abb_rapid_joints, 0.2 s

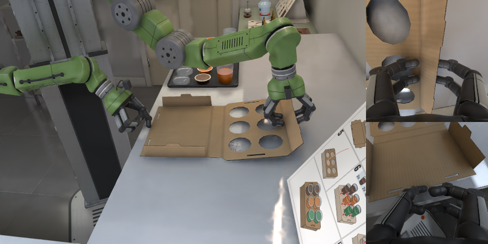R joints -71 -40 50 86 145 62 -80, 277 192 13, 45 56 -69, 77 -64 -1, 1, tips 1 -6 147, 18 11 108, -18 11 108, -18 -11 108. L joints 43 21 18 70 134 122 -20, 460 577 27, 8 17 -98, 41 89 18, 27, tips 18 22 131, 18 -22 131, -18 -22 130, -18 22 131. Torso joints 745. Base. Camera 1064 114 545, -80 20 -56, 30 95 -9
T_ROB_R: MoveAbsJ [-71.2,-40.4,50.1,86.0,145.0,61.9,-80.3], vmax, fine, tool0;
T_ROB_R: g_MoveTo 1.1;
T_ROB_R: Set_thumb [1.2,-6.0,147.1];
T_ROB_R: Set_index [18.4,11.2,108.4];
T_ROB_R: Set_middle [-18.4,11.2,108.2];
T_ROB_R: Set_ring [-18.4,-11.3,108.3];
T_ROB_L: MoveAbsJ [43.0,20.9,17.5,69.6,134.1,121.6,-20.3], vmax, fine, tool0;
T_ROB_L: g_MoveTo 27.5;
T_ROB_L: Set_thumb [18.4,21.8,130.5];
T_ROB_L: Set_index [18.4,-21.7,130.7];
T_ROB_L: Set_middle [-18.4,-22.1,130.1];
T_ROB_L: Set_ring [-18.4,22.0,130.5];
Set_torso [744.6];
Set_base [0.0,0.0,0.0];

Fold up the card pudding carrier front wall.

T_ROB_R: MoveAbsJ [-70.8,-40.0,49.4,84.9,145.0,61.8,-80.5], vmax, fine, tool0;
T_ROB_R: g_MoveTo 0.0;
T_ROB_R: Set_thumb [-2.2,-2.0,145.1];
T_ROB_R: Set_index [18.4,11.4,108.6];
T_ROB_R: Set_middle [-18.4,11.3,108.4];
T_ROB_R: Set_ring [-18.4,-11.4,108.2];
T_ROB_L: MoveAbsJ [42.9,21.3,17.2,69.2,134.3,121.2,-20.0], vmax, fine, tool0;
T_ROB_L: g_MoveTo 27.4;
T_ROB_L: Set_thumb [18.4,21.7,130.6];
T_ROB_L: Set_index [18.4,-21.6,130.7];
T_ROB_L: Set_ring [-18.4,22.3,130.4];
Set_base [0.1,-0.1,0.0];
